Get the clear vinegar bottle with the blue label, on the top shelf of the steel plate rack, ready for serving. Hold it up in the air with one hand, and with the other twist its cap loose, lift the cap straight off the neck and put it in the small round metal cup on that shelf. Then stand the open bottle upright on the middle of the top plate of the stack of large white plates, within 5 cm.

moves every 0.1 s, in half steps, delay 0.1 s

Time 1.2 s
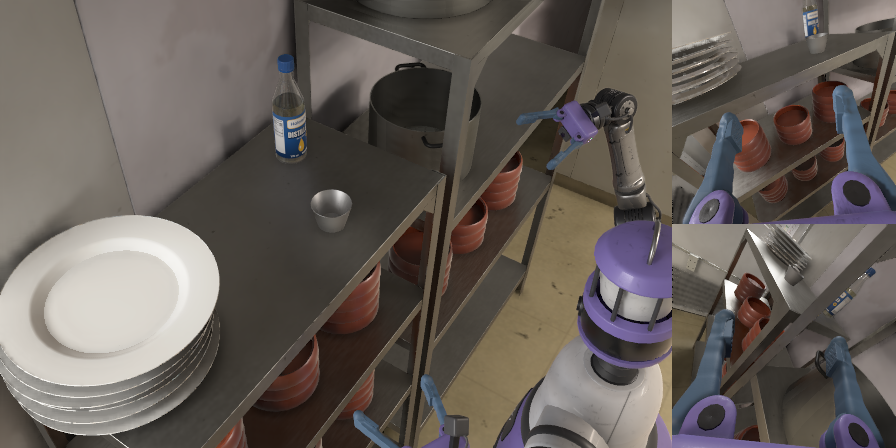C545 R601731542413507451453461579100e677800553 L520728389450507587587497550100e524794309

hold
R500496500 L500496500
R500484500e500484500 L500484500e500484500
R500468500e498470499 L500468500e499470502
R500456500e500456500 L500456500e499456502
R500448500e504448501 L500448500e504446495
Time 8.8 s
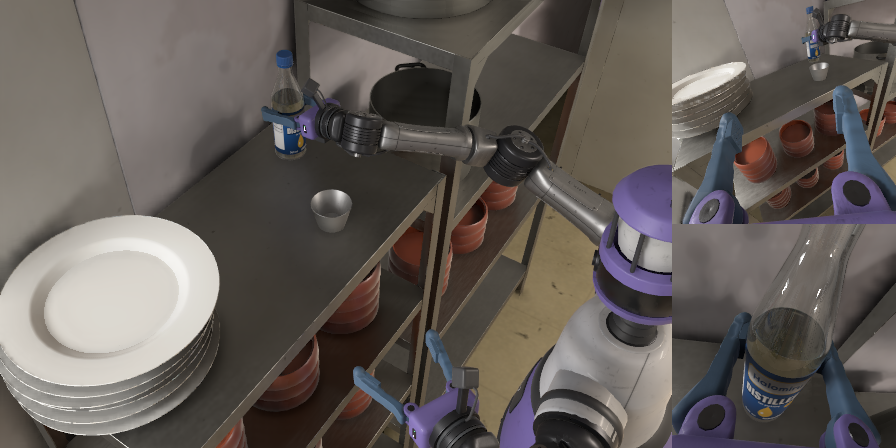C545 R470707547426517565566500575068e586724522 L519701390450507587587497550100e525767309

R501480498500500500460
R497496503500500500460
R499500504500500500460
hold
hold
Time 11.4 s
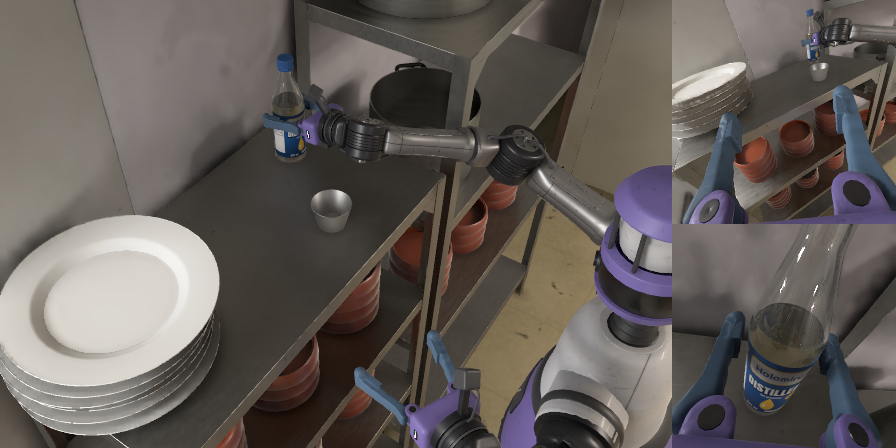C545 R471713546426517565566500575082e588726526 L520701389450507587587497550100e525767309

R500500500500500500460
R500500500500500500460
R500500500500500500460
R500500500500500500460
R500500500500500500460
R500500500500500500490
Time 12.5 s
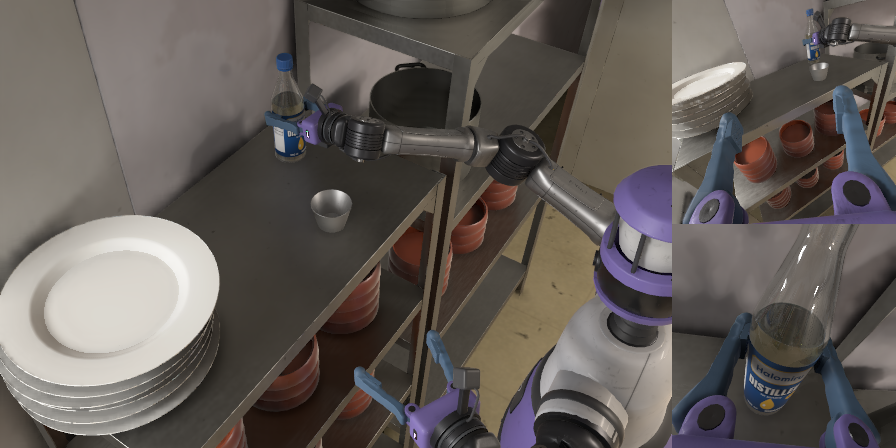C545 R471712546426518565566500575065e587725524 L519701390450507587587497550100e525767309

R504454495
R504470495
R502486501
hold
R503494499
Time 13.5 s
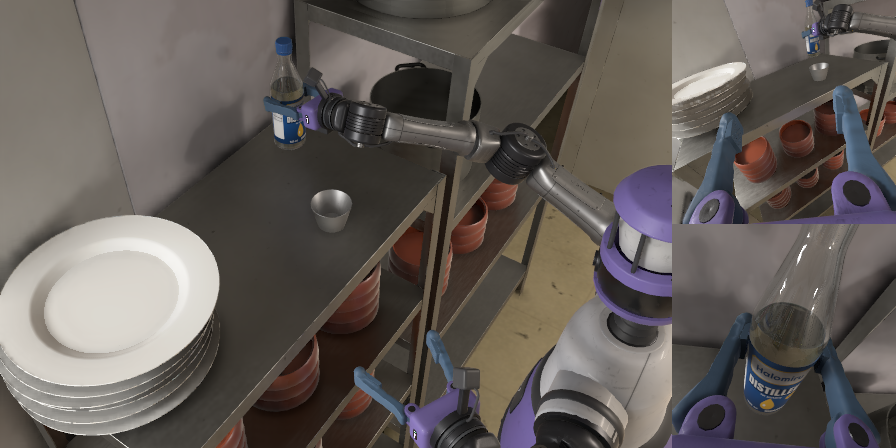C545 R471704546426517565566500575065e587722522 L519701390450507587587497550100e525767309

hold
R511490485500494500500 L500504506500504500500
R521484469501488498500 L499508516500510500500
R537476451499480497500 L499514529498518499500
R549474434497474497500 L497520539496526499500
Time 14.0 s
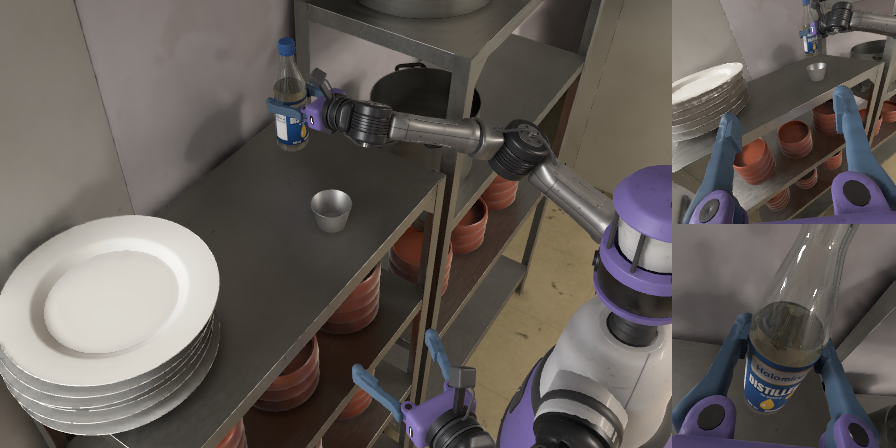C545 R474702542422518560561499579065e591721527 L519702392455507589589497545100e524769310

R561472425499468496500 L496526549496530499500
R568474424499464496500 L498530556496530499500
R574478426499464497500e562494548 L501532561496532501500
R579484429499464497500e561498546 L506532565496532501500
R581490434497464497500e561506544 L509534568494532500500
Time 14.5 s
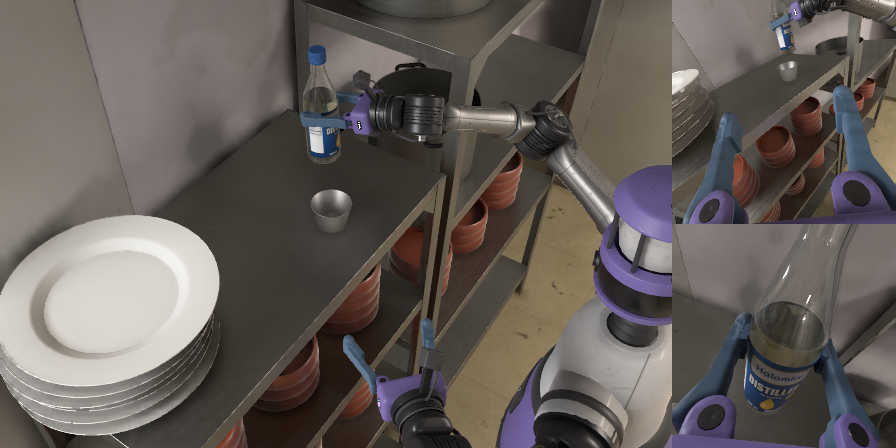C545 R492697522408521534534499594065e607720541 L518710408482512598598498518100e522773314

R584494439497464497500e560512541 L513536574494532500500e483482513
R586500445499464497500e563520540 L520538578493530502500e473484529
R587506447499462497500e563524540 L528538579491528501500e458494549
R588514451498462499500e565532539 L535538579491528501500
R589520456497464501500e568536536 L540538577491526501500
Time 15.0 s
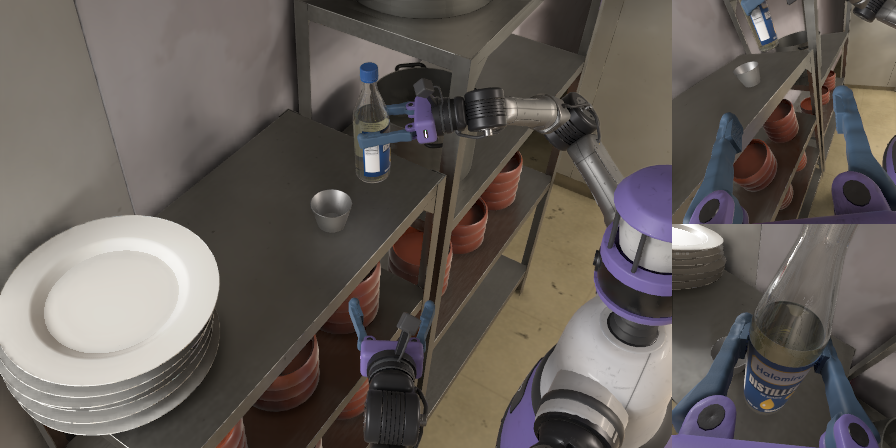C545 R515697507403524501501500600065e624725552 L523721429511519598599498489100e513771324

R587528462497464501500e570542532 L545538574492522504500
R588534464500464500500e573544529 L550538572492520504500
R587542468499462502500 L555536569491518503500
R584546469497462501500 L558534566491516501500
R580554474497464501500 L561534563493512502500
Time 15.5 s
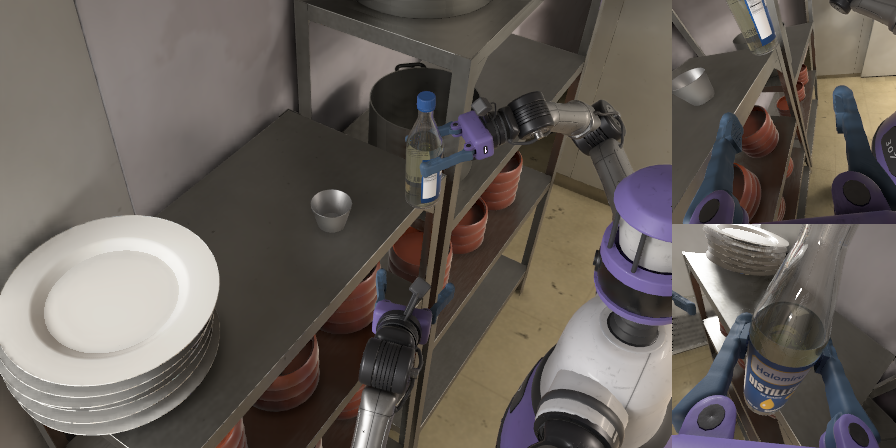C545 R539707497408522468467501595065e644738559 L536731449530527592595499469100e503773346

R577560477499464504500 L562534561495510503500
R573566478499462504500 L565534558495508503500
R568570481497462503500 L568532556495508503500
R560574484497466503500 L563528551495504503500
R553572488499468502500 L555524544497502503500
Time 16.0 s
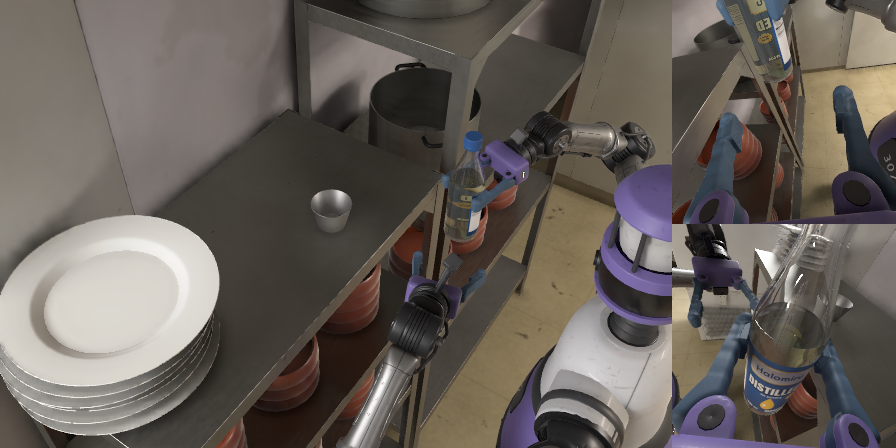C545 R559726491423519439438501578065e665754559 L554740466537533587592499461100e500772367

R539554490499476502500 L538516532499498502500
R523536493499484502500 L520510522
R509518497 L509506510
R503504499 L501502503502500501500
R500496500498498499500
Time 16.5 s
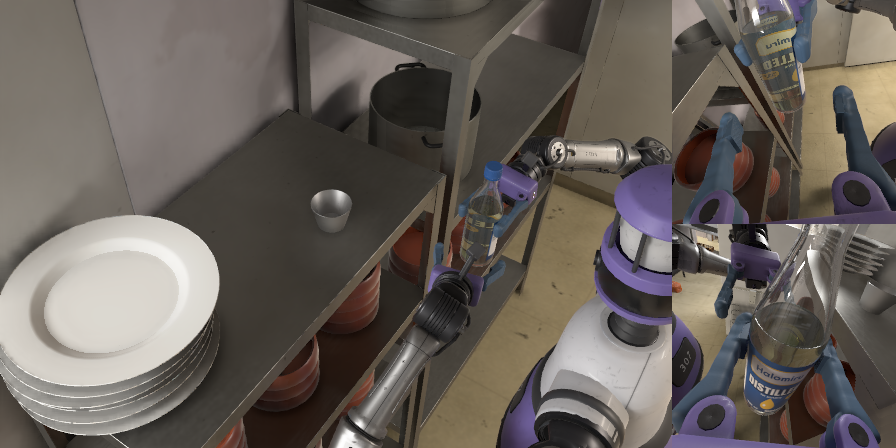C545 R566737490433517428427499568065e672758557 L561744473536534587592500462100e500772374

hold
R500498500500500500500
hold
hold
hold
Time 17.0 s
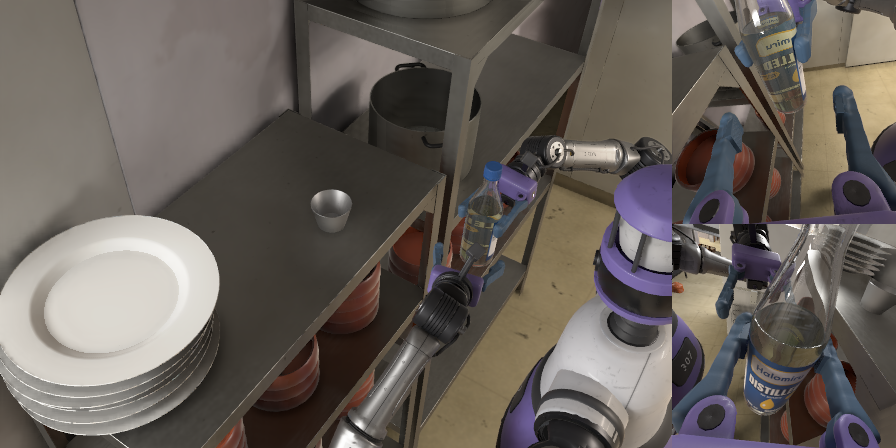C545 R566737489434517427426500567065e671758558 L561744473536534587592500462100e500772374

hold
hold
R500498500
hold
hold
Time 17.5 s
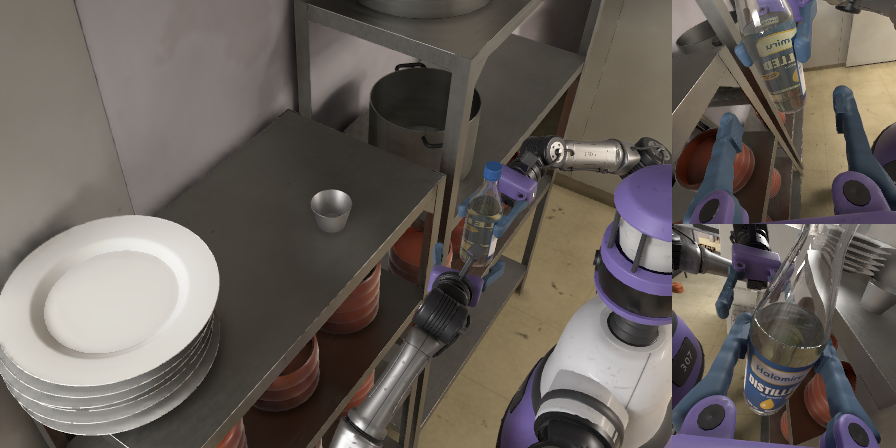C545 R566737489434517427426500567065e671759558 L561744473536534587592500462100e500772374

R500498500 L506504513
L513510530
L525520553
L531526572
L532528574
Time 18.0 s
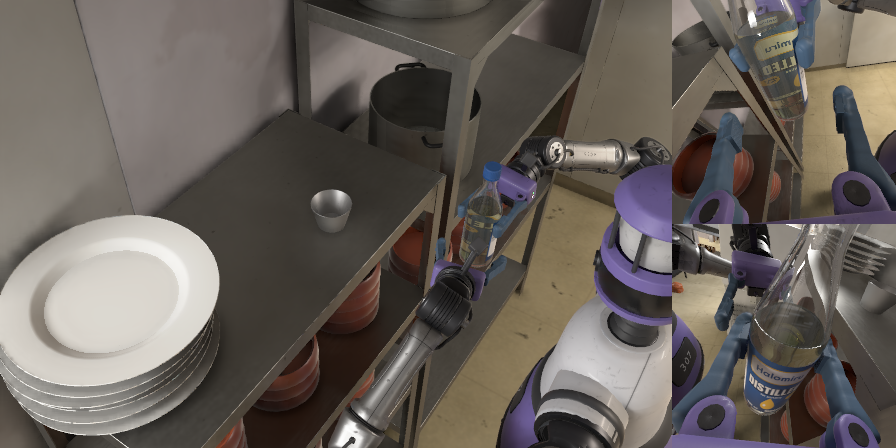C545 R566737489434517427426500567065e671759558 L565747482536534587592500462100e502774385

L530526567
L522518547
L513512530
L506506513
hold
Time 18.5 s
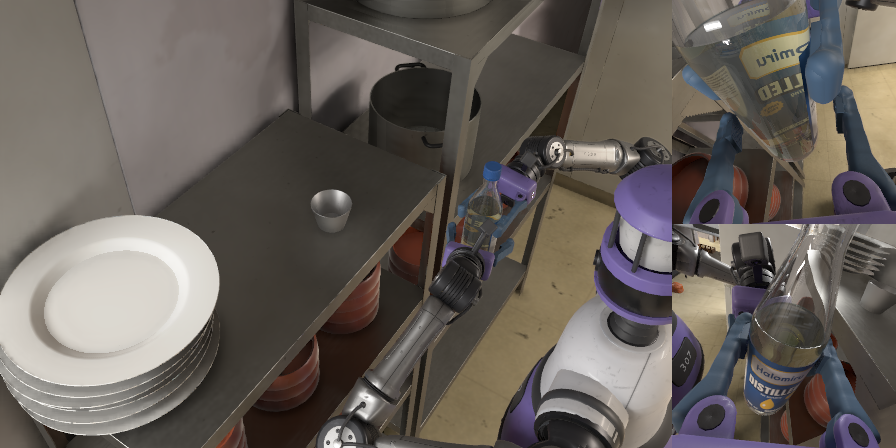C545 R566737490434517427426500567065e671759558 L570752496536534587592500462100e506776396

hold
L500500500500500500460
L500500500500500500460
L500498500500500500460
L501498498500500500460
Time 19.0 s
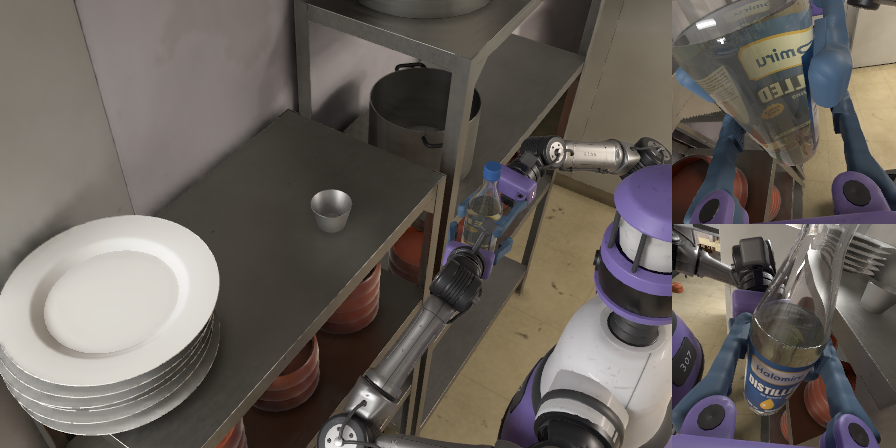C545 R566737490434517427426500567065e671759558 L570753496536534587592500462071e506776396

L503498499500500500460
L503500499500500500490
L501500498500500500490
L501500498500500500490
hold
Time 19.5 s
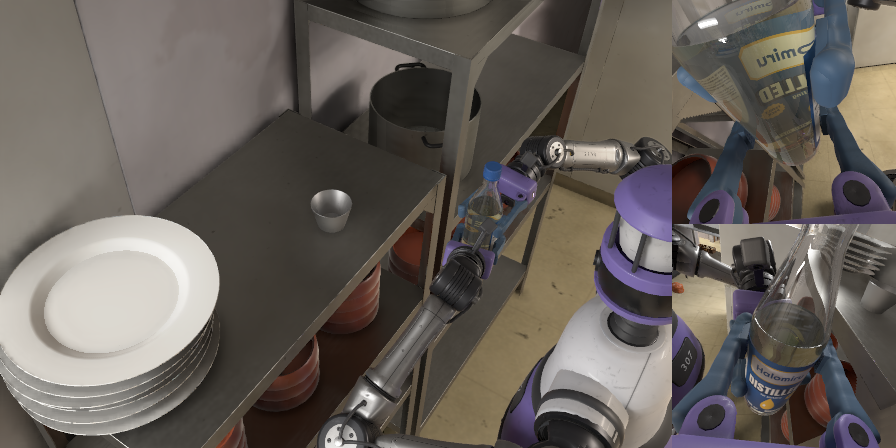C545 R566737489434517427426500567065e671759558 L570753496536534587592500462063e506776396

hold
hold
hold
R500500500500500500535
hold
hold
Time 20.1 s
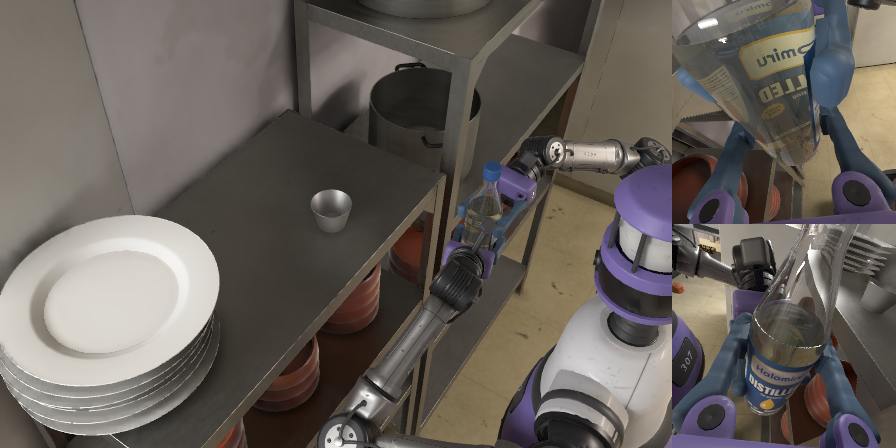C545 R566737489434517427426501567066e671759558 L570753496536534587592500462063e506776396

hold
hold
hold
R504500501503500499500
R510498508505500497500
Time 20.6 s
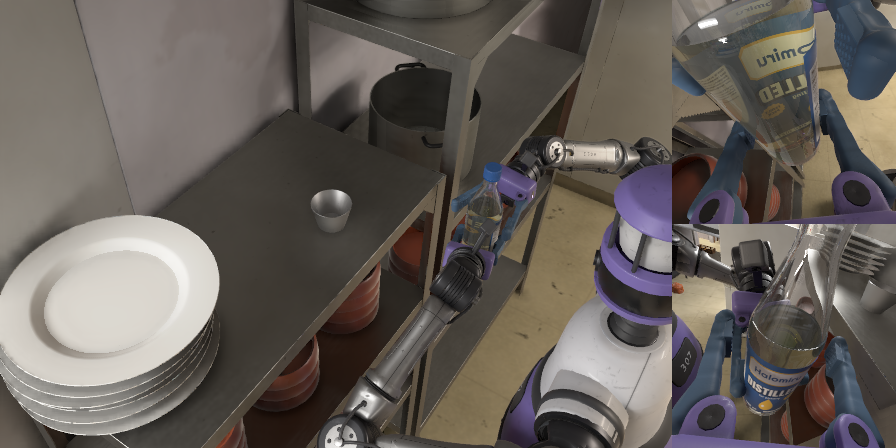C545 R566737490434517427426500567100e671758558 L570753496536534587592500462063e506777396

R518494516509500492500
R526490523512500489500
R527484526515500486500
R528480524519500481500
R527472520513504473500
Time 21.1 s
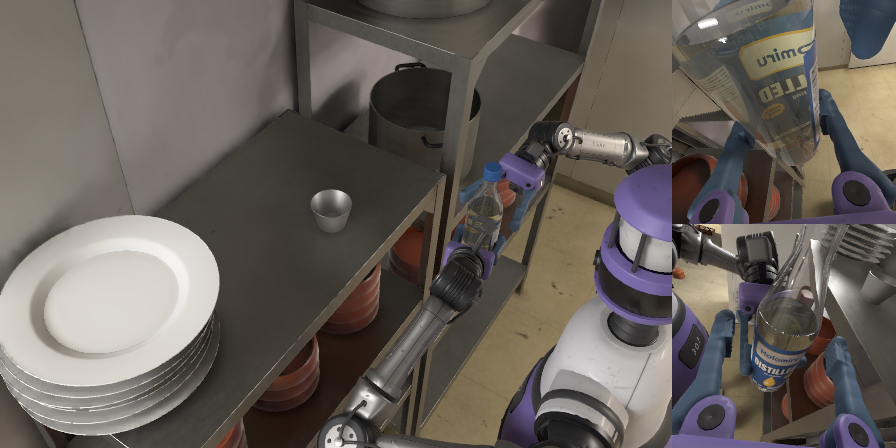C545 R572734495436531430426500568100e673754557 L571753496536534587592500462063e506777396

R523466512504512463500
R518462504493522451500e452464511 L499496497499500502500e498498499
R510458495484534440500 L494496494499498504500e495486496
R504454489477544435500 L487496487497498508500
R502450482474552434500 L480498478494496513500
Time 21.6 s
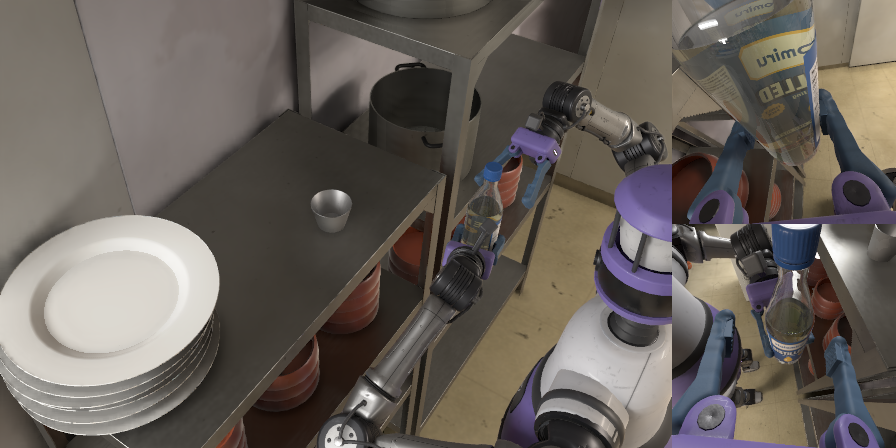C545 R577724497443556440448532579100e660744560 L570753495534535587593502463063e505774395

R499448477472560434500 L472498471492494516500
R494448473472568434500 L467498468491494520500
R491450472473574436500 L461498464490494522500
R491452472474578441500 L460498463490492524500
R490458473476582446500e471412461 L461500464490492524500
